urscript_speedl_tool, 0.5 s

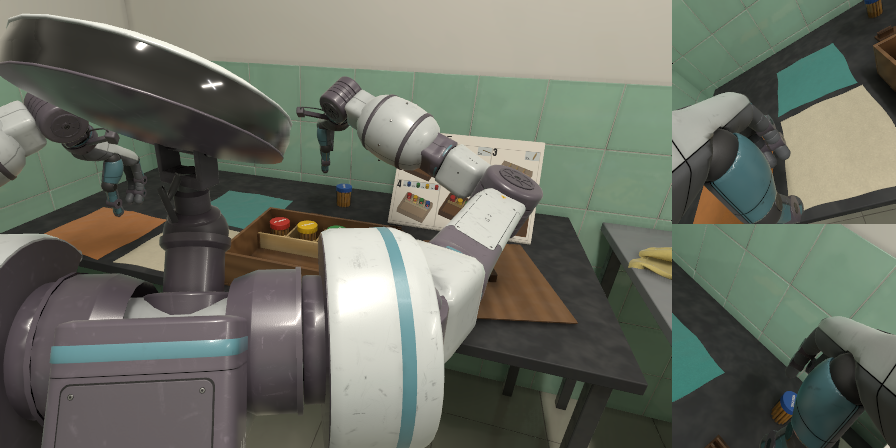R -26 348 1179, -6 98 20, -7 -20 98, 51, tips 21 9 153, 22 107 155, 9 54 93. L -474 376 878, 0 100 0, -11 0 -99, 48, tips 21 -24 153, 30 -92 154, 6 -92 154. Base. Camera 1334, 1 43 90, 100 -3 0

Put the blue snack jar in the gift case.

speedl(in_tool([-0.019, 0.018, 0.009, 0.22, -0.08, 0.27]), a=5) # right
rq_move(146) # right
set_thumb([0.000, 0.000, 0.000]) # right
set_index([0.000, 0.000, 0.000]) # right
set_middle([0.000, 0.000, 0.000]) # right
speedl(in_tool([0.000, 0.000, 0.000, 0.00, 0.00, 0.00]), a=5) # left
rq_move(152) # left
set_thumb([0.000, 0.000, 0.000]) # left
set_index([0.000, 0.000, 0.000]) # left
set_middle([0.000, 0.000, 0.000]) # left
set_base([0.000, 0.000, 0.000])
